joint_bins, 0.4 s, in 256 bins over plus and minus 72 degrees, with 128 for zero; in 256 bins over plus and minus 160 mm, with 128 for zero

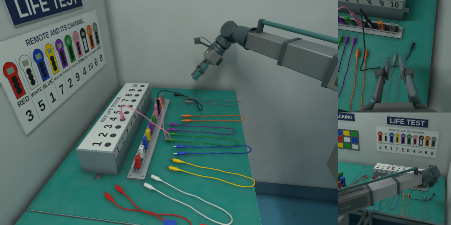R joints -41 94 133 133 35 -76 116, 562 617 139, -14 61 -78, 98 21 -1, 20. Torso joints 579. Base. Camera -385 571 538, 83 15 -53, 16 -99 -4

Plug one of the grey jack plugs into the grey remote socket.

131 118 113 113 144 153 123 54 128 128 128 128
